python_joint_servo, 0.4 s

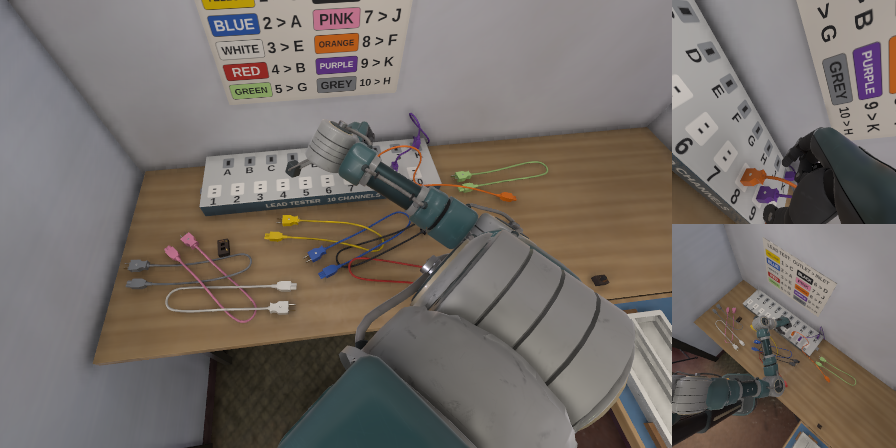R joints 2 44 -2 111 -5 -96 33, 434 -474 144, -26 -46 -85, 79 -60 8, 32, tips 15 14 124, 15 80 126, 6 44 74, -10 40 65, -22 39 59. Torso joints 785. Base. Head -45 57. Camera 102 -54 692, 38 -38 -84, -71 -71 0
arm.servo_j([0.032, 0.764, -0.031, 1.931, -0.096, -1.680, 0.579])
arm.gripper.move(0.032)
arm.move_thumb(0.015, 0.014, 0.124)
arm.move_index(0.015, 0.080, 0.126)
arm.move_middle(0.006, 0.044, 0.074)
arm.move_ring(-0.010, 0.040, 0.065)
arm.move_little(-0.022, 0.039, 0.059)
torso.move(0.785)
base.move(0.000, 0.000, 0.000)
head.move(-0.783, 1.001)

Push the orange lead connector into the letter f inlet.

arm.servo_j([-0.146, 0.785, 0.249, 2.262, 0.074, -1.866, 0.571])
arm.move_thumb(0.015, 0.015, 0.124)
arm.move_index(0.015, 0.079, 0.126)
arm.move_middle(0.006, 0.043, 0.073)
arm.move_little(-0.021, 0.039, 0.059)
